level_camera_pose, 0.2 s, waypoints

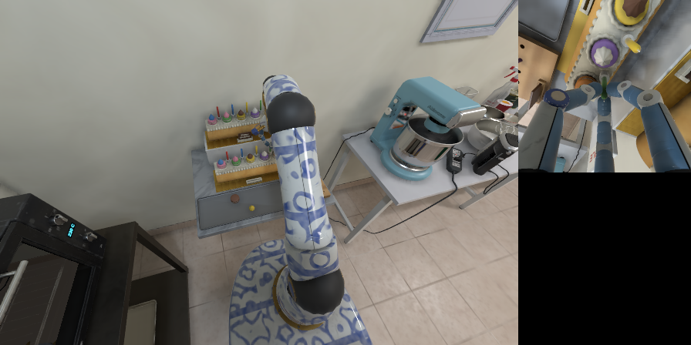R 49 580 628, 0 100 -1, -24 1 97, 8, tips 0 -12 147, 10 5 147, -12 6 147. Base. Head -14 51. Camera 723, 0 78 63, 100 0 0
R512645407500600499476501597008t500500500i500500500m500500500 B500500500 E500500

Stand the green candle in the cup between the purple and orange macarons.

R512645407500600499476501597017t500496500i505503500m496502500 E501500
